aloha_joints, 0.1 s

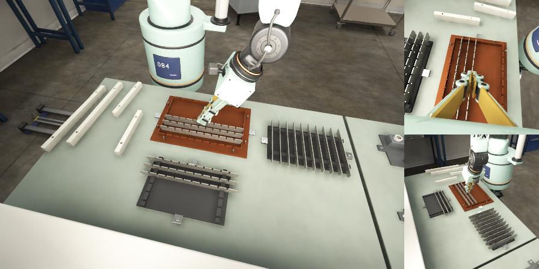R joints -43 42 133 -41 28 -6, 433 232 46, 0 -42 -91, -100 0 0, 1. Torso joints 198. Camera 909 311 581, -60 -10 -79, -20 98 3
[-0.751, 0.737, 2.329, -0.722, 0.493, -0.107, 0.01, 0.198]

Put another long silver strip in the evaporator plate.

[-0.748, 0.738, 2.329, -0.714, 0.489, -0.119, 0.00, 0.198]
